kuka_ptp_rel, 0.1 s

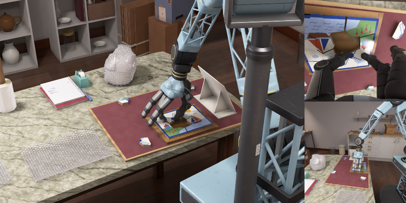R joints 16 25 6 124 17 32 -105, 589 -47 806, 5 19 -98, 17 97 19, 35, tips 0 -31 176, 30 106 171, 0 28 178, -30 106 170. Torso joints 371. Base. Camera -690 913 1878, 70 -48 -53, -57 -82 -2

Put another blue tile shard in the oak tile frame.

GRIP(37.2)
SET_thumb({thumb_x 0.0, thumb_y -1.5, thumb_z 0.1})
SET_middle({middle_x 0.0, middle_y 0.9, middle_z 0.3})
